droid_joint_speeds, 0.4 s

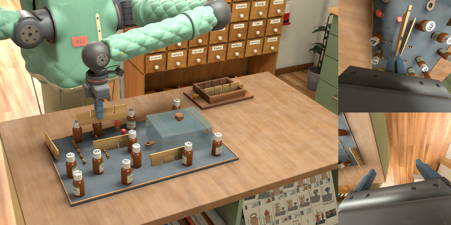R joints 0 111 10 107 113 -93 19, 598 -619 284, 0 0 -100, 0 -100 0, 110. L joints 104 10 -96 100 103 -84 -9, 648 -204 132, 0 0 -100, 99 -13 0, 3. Torso joints 528. Base. Camera 1794 -728 861, -71 50 -50, 56 83 4

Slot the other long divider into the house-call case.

[0.00, 0.00, 0.00, 0.00, 0.00, 0.00, 0.00, 0.00, 0.06, 0.41, -0.01, 0.40, 0.00, -0.03, -0.01, 1.00, 0.000, 0.000, 0.000, 0.000]
